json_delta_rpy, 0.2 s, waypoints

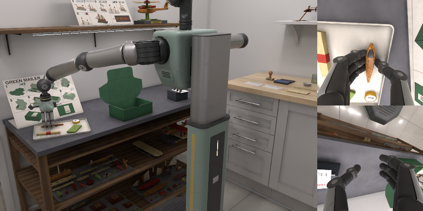R 380 -306 936, 18 33 -93, -38 89 25, 46, tips 0 -33 145, 23 31 147, 0 31 147, -23 31 147. L 653 511 821, 0 0 -100, 92 -39 0, 19, tips 0 19 145, 23 -17 146, 0 -18 146, -23 -17 146. Base. Camera -913 1050 1423, 71 -64 -31, -67 -74 -1

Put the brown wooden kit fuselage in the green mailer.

{"right": {"position": {"x": 0.5, "y": 0.6, "z": 0.0}, "thumb": {"thumb_x": 0.0, "thumb_y": 0.0, "thumb_z": -0.1}, "index": {"index_x": 0.0, "index_y": 0.1, "index_z": -0.1}, "middle": {"middle_x": 0.0, "middle_y": 0.1, "middle_z": -0.1}, "ring": {"ring_x": 0.0, "ring_y": 0.1, "ring_z": -0.1}}, "left": {"position": {"x": -1.5, "y": -0.1, "z": 37.3}, "rotation": {"roll": 0.0, "pitch": 0.1, "yaw": 0.0}, "grip": 0.03, "thumb": {"thumb_x": 0.0, "thumb_y": -9.8, "thumb_z": -3.5}, "index": {"index_x": 0.0, "index_y": 5.4, "index_z": -1.7}, "middle": {"middle_x": 0.0, "middle_y": 4.9, "middle_z": -1.2}, "ring": {"ring_x": 0.0, "ring_y": 4.7, "ring_z": -1.2}}, "base": {"forward": -0.4, "left": -0.1, "turn_left": 0.0}}
